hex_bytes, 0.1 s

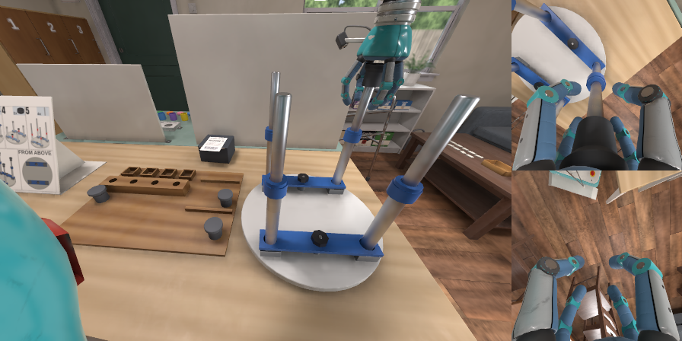R 454 -12 -155, 1 100 1, 92 -1 38, 46, tips 0 -30 123, 29 0 123, 0 29 123, -29 0 123. L 243 98 401, -1 100 0, 7 1 100, 56, tips 0 35 123, 35 0 124, 0 -35 123, -35 0 124. Base. Head 38 36. Camera 1169, 0 59 81, 100 0 0

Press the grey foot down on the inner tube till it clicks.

800800800800800800A0C8008008008008008008008008008008008008047FD8248008008008CF800800800800800800800800800800800800800800800800800
